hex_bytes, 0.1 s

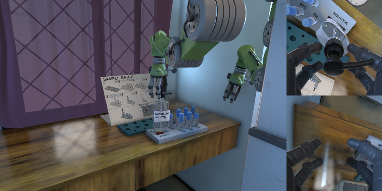R 493 285 1057, -16 98 12, -62 -1 -79, 41, tips 19 -29 146, 18 29 147, -18 29 146, -18 -29 146. L 76 234 925, 0 100 0, -44 0 -90, 40, tips 18 28 146, 18 -28 146, -18 -28 147, -18 28 146. Base. Camera 1206, 0 25 97, 100 -1 0

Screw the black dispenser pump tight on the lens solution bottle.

800800800800800800AC380080080080080080080080080080080080080382C804805802569AEF800800800800800800800800800800800800800800800
